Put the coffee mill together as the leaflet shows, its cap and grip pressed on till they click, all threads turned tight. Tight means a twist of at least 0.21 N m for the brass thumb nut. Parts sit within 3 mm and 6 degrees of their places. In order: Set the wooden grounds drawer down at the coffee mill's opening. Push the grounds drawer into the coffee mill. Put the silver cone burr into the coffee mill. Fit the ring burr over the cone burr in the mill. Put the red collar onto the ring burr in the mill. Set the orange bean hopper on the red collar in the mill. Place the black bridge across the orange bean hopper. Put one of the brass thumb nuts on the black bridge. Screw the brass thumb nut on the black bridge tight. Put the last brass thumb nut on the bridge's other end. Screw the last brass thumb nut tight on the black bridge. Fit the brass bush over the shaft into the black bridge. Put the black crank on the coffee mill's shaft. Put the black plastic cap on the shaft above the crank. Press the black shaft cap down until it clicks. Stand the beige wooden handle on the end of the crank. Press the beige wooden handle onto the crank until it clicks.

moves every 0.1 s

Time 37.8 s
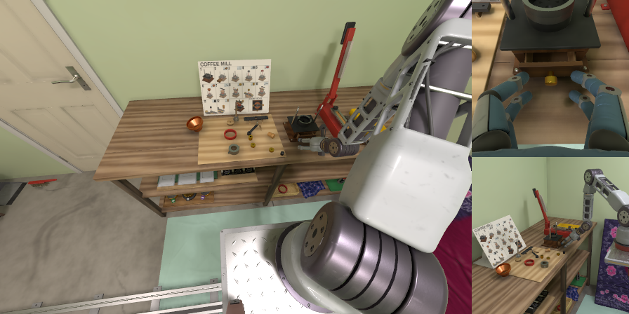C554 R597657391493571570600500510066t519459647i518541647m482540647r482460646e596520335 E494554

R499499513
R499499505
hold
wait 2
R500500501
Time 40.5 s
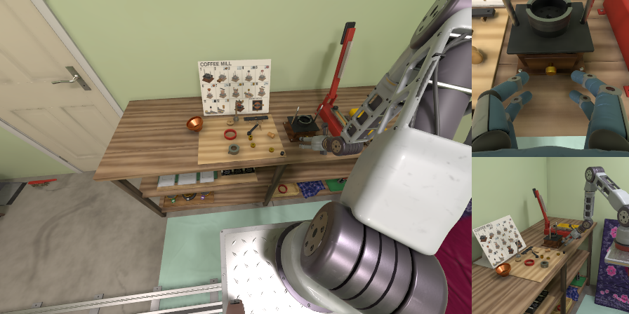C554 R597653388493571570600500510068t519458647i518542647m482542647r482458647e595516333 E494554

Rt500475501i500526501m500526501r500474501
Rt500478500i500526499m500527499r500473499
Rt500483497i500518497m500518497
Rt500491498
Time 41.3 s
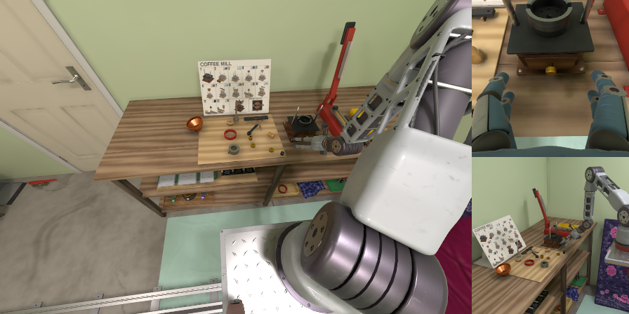C554 R597653388493571570600500510126t519427647i518573647m482573647r482427647e595516333 E494554

R478491497504499501500t500512500i500492500m500492500r500508500
R469487495506498501500t500510500i500490500m500490500r500510500
R464486495507498501500t500507500i500490500m500490500r500510500
R462486497507498502500t500505500i500490500m500490500r500510500
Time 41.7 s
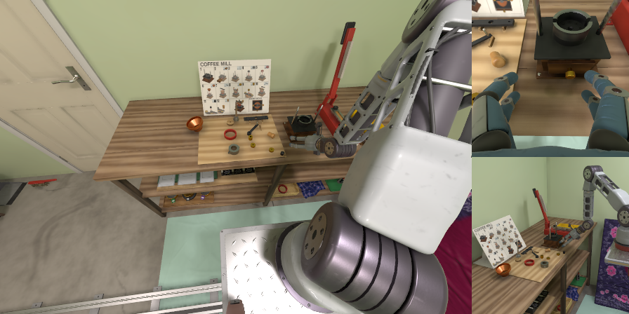C554 R586648387491565575599500512103t519442647i518561647m482561647r482438647e589513335 E494554

R461487498507498502500t500504500i500490500m500490500r500510500
R461488500508497502500t500504500i500489500m500489500r500510500
R460490502508497502500t500505500i500489500m500489500r500510500
R461492505508497502500t500506500i500488495m500488495r500511497
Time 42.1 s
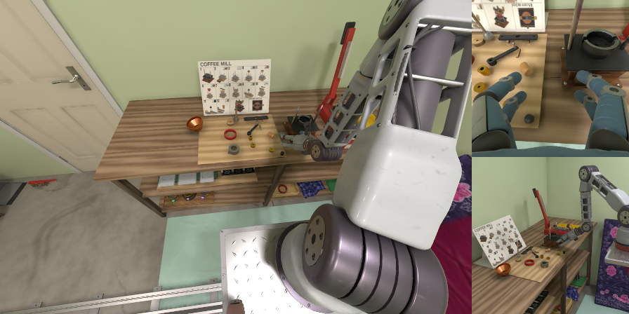C554 R571644387487558581599501515087t519447647i518550647m482550647r482449647e580513339 E494554

R461493508508497502500t500507500i500488490m500488490r500511492
R461495511508497502500t500508498i500489487m500489487r500511489
R461497512509498502500t500508495i500491489m500490489r500509487
R462498514509498502500t500508491i500491493m500491493r500509491
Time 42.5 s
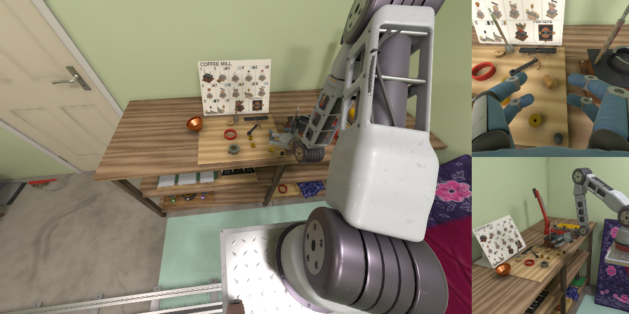C554 R555641391482548586598502519062t519456646i518534635m482534635r482464638e567517346 E494554

R463500516509497502500t500509488i500491497m500491497r500509495
R463501518509497502500t500509489i500498499r500508498
R464501519509497502500t500510493i500497500m500496500r500503500
R464501519509497502500t500508497i500497500r500503500
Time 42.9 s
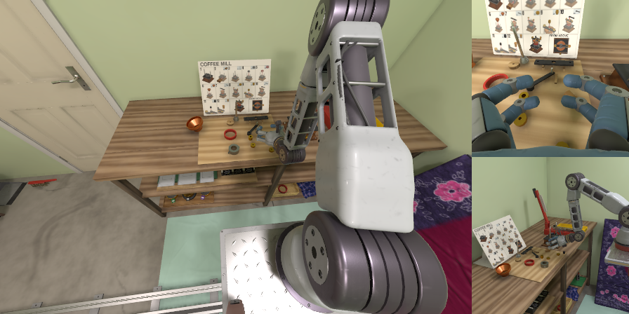C554 R537640399477535591597502524040t519470631i518526631m482524631r482475631e553525351 E494554

R465501521509497503500t500506499r500502500
R466501523509497503500t500496503i500496499m500496499r500504499
R468501525509498502500t500503500i500499500m500499500r500501500
R470501527508498501500
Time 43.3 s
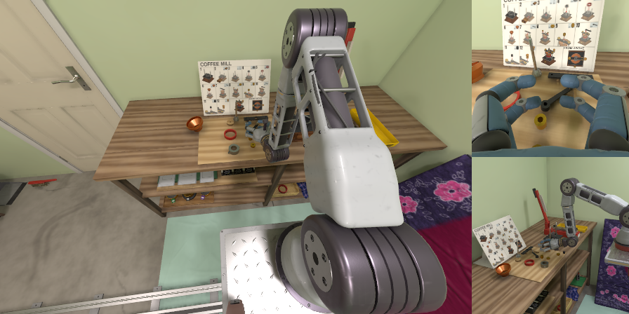C554 R523640408473522594596502527034t519472632i518522630m482522630r482478630e540532355 E494554

R471501529508497502500
R473501530508497502500m500501500
R474502532508497502500
R476501533508498502500
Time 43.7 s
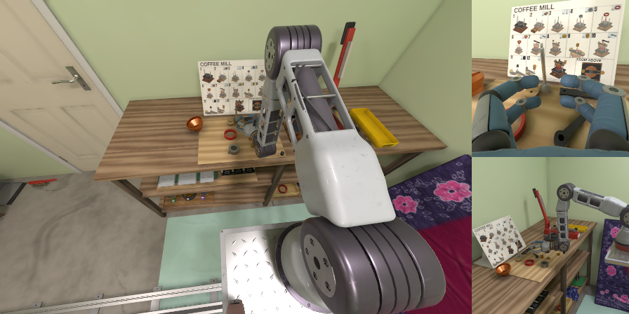C554 R512640421469511594595501531029t519477631i518523631m482523631r482477631e532539356 E494554

R479501534507498502500
R481501531506498501500
R484501527505498501500
R490500516
